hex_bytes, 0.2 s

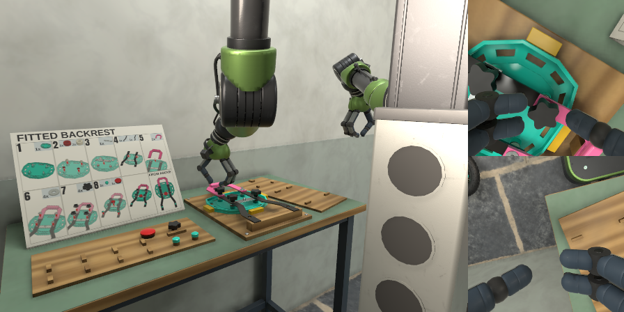R 429 132 1022, 0 100 0, -90 0 -44, 23, tips 0 -20 129, 12 20 131, -12 20 131. L -55 277 929, 0 100 0, -86 0 52, 33, tips 0 26 129, 12 -24 130, -12 -25 130. Base. Camera 355, 0 19 98, 100 0 0

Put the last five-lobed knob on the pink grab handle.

800800800800800800D0F8008008008008008008008008009E783C7ED7ED7F039DBBB800800800800800800800800800800800800
